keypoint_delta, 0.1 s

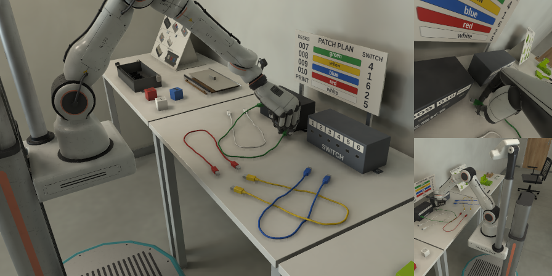R 235 629 1217, 9 99 12, 82 0 -58, 1, tips 21 50 176, 23 81 178, 9 64 89, -14 60 80, -31 59 72. Base. Camera 663, -3 47 88, 100 7 0

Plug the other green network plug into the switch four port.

R494470482503500497496500501t501510497i502491497m500500500r500502499l501500500 B500500500
